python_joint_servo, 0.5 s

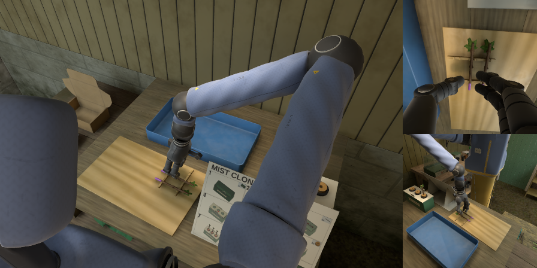R joints 107 22 -124 118 -50 -2 20, 645 2 97, 6 16 -98, -95 32 0, 23, tips 0 -23 177, 15 22 178, -15 22 178. Torso joints 796. Base. Camera -39 -230 1068, 67 13 -74, 18 -98 -1
arm.servo_j([1.861, 0.386, -2.167, 2.051, -0.864, -0.040, 0.345])
arm.gripper.move(0.023)
arm.move_thumb(0.000, -0.023, 0.177)
arm.move_index(0.015, 0.022, 0.178)
arm.move_middle(-0.015, 0.022, 0.178)
torso.move(0.796)
base.move(0.000, 0.000, 0.000)

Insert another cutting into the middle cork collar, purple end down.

arm.servo_j([1.770, 0.362, -2.178, 1.923, -0.859, 0.097, 0.264])
arm.move_index(0.015, 0.021, 0.178)
arm.move_middle(-0.015, 0.023, 0.178)
